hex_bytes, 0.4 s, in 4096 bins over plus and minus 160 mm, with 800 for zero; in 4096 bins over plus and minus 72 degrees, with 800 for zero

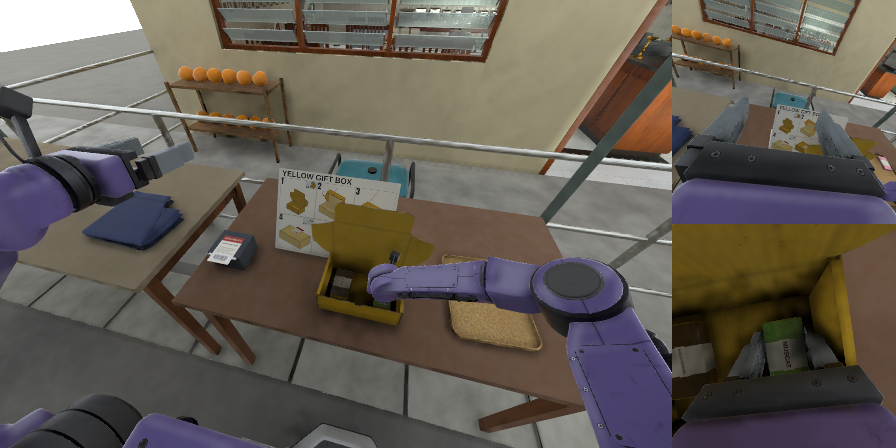R 154 703 406, 15 89 43, 97 -5 -24, 55. L -298 200 377, 24 19 95, 97 -4 -24, 94. Base. Camera 727, 0 71 71, 100 0 0

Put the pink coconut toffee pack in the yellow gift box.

8B67E16198137FC809688800800800800800800000800800800
